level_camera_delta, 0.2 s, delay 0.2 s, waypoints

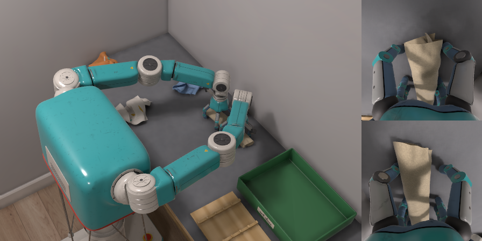R 254 1471 1191, -2 100 0, -99 -2 14, 98, tips 0 -57 124, 52 0 124, 0 55 124, -49 0 124. L 186 1471 1282, 0 100 -1, 15 1 99, 99, tips 0 57 124, 50 0 124, 0 -55 124, -55 0 124. Base. Camera 1484, 1 76 65, 100 -2 0

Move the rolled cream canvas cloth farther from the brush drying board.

R499504500499500500507t500499499i508500498m500505499r480500496 L500504500500500500505t500502500i511500498m500496499r495500498 B500500500
